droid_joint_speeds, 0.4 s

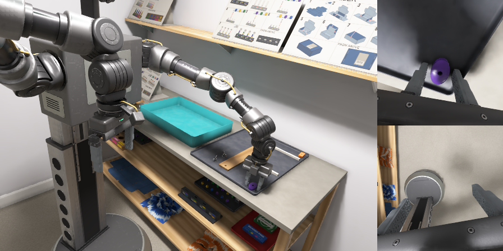R joints 135 37 -121 128 -68 27 169, 421 -260 348, 0 0 -100, 13 -99 0, 110. L joints 81 12 -125 37 -59 23 30, 660 295 20, 0 0 -100, 100 -6 0, 44. Torso joints 791. Base. Camera 860 -664 733, -44 78 -44, 84 53 9

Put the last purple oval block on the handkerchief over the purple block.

[0.00, 0.00, 0.00, 0.00, 0.00, 0.00, 0.00, 0.00, 0.00, 0.00, 0.00, -0.01, 0.00, 0.00, 0.00, 0.78, 0.000, 0.000, 0.000, 0.000]
